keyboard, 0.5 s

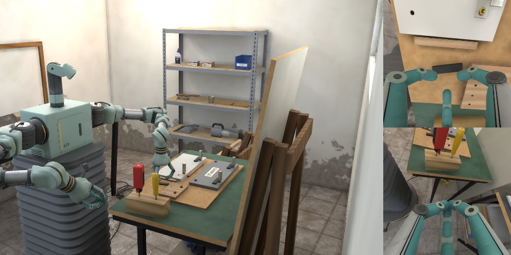R -344 678 1246, 53 67 52, 64 9 -77, 0, tips 0 -5 145, 5 7 148, -8 5 149. L -149 811 1725, 0 100 0, 99 0 16, 40, tips 0 28 132, 24 -14 133, -24 -14 133. Base. Camera 859, 0 29 96, 100 -1 0

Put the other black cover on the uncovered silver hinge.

L> f6 q5
